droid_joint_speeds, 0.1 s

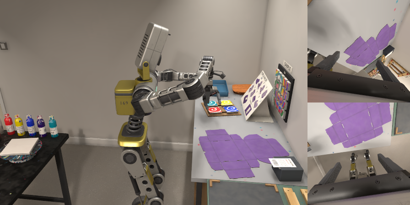R joints 114 22 -88 94 -66 100 -105, 401 -46 346, 0 0 -100, 0 -100 0, 110. L joints 51 65 -51 90 107 -68 59, 492 277 151, 22 -62 -75, 63 -50 59, 110. Torso joints 447. Base. Camera 219 -1530 961, -7 91 -40, 100 7 -3

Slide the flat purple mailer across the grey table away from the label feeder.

[-0.03, 0.01, -0.02, 0.04, -0.03, -0.04, 0.01, 0.00, 0.59, -0.62, -0.59, -0.13, -0.49, -0.09, 0.09, 0.00, 0.019, 0.000, 0.000, 0.00]
